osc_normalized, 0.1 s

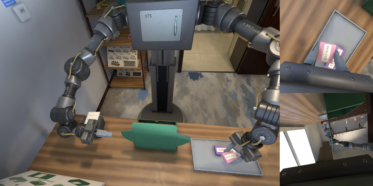R 636 -207 177, -2 98 -17, -100 -2 0, 0. L 633 349 86, 11 -29 -95, -93 -37 0, 44. Base. Camera 948 57 817, -67 -18 -72, -16 98 -10

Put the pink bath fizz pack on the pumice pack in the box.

[0.000, 0.000, 0.000, 0.000, 0.000, 0.000, 1.00, -0.083, -0.058, 0.038, 0.002, -0.003, 0.161, 0.23, 0.000, 0.000, 0.000]
